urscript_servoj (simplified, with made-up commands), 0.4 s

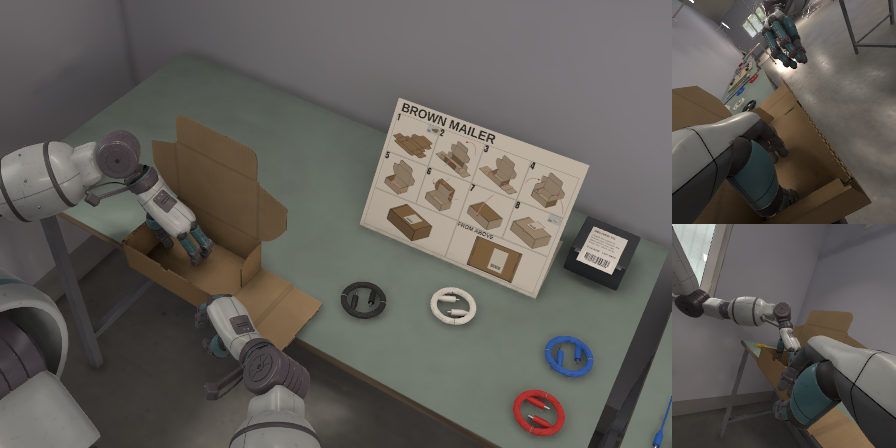R joints 5 54 -11 125 98 -35 -41, 462 -160 879, 10 57 -82, 59 63 50, 15, tips 21 40 153, 30 76 154, 6 76 155. L joints 51 32 -41 102 67 -72 -51, 633 51 824, 15 -1 -99, -1 100 -1, 56, tips 21 -20 153, 30 -96 155, 6 -96 154. Torso joints 502. Base. Camera -149 -772 2053, 60 34 -72, 53 -85 3
right: servoj([0.0931, 0.9435, -0.2007, 2.1784, 1.7173, -0.6041, -0.7156])
right: rq_move(222)
right: set_thumb([0.021, 0.040, 0.153])
right: set_index([0.030, 0.076, 0.154])
right: set_middle([0.006, 0.076, 0.155])
left: servoj([0.8817, 0.5602, -0.7163, 1.7872, 1.1717, -1.2631, -0.8820])
left: rq_move(136)
left: set_thumb([0.021, -0.020, 0.153])
left: set_index([0.030, -0.096, 0.155])
left: set_middle([0.006, -0.096, 0.154])
set_torso([0.502])
set_base([0.000, 0.000, 0.0000])

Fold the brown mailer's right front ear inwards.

right: servoj([0.1931, 0.8646, -0.2552, 2.0414, 1.7468, -0.6671, -0.7962])
right: rq_move(223)
right: set_thumb([0.022, 0.040, 0.153])
right: set_index([0.030, 0.076, 0.155])
left: servoj([0.8746, 0.5584, -0.7177, 1.7771, 1.1687, -1.2533, -0.8884])
left: rq_move(137)
left: set_thumb([0.024, -0.022, 0.154])
left: set_index([0.030, -0.097, 0.155])
set_base([0.000, 0.000, -0.0002])
